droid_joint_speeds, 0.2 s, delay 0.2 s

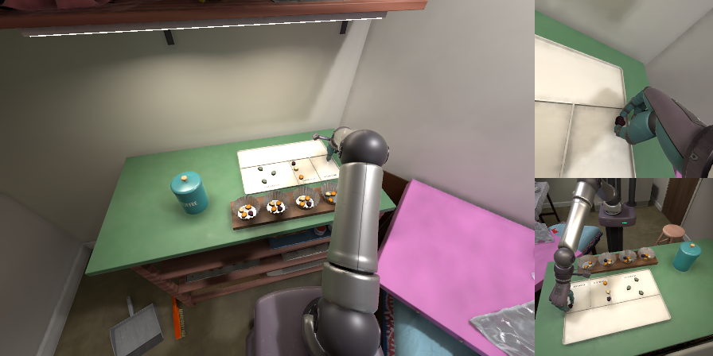R joints 15 60 -3 60 2 23 0, 757 -193 20, 0 -1 -100, 95 -30 0, 8, tips 15 29 125, 15 62 126, 6 44 69, -10 40 61, -21 39 55. Torso joints 647. Base. Camera 22 149 691, 67 -3 -74, -5 -100 0

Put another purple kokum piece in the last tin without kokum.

[-0.11, -0.58, -0.17, 0.64, -0.01, -0.04, 0.19, 1.00, 0.000, 0.000, 0.000, 0.000, 0.000, 0.000, 0.000, 0.000, 0.000, 0.000, 0.000, 0.000, 0.000, 0.000, 0.000, 0.000, 0.000, 0.000, 0.00]
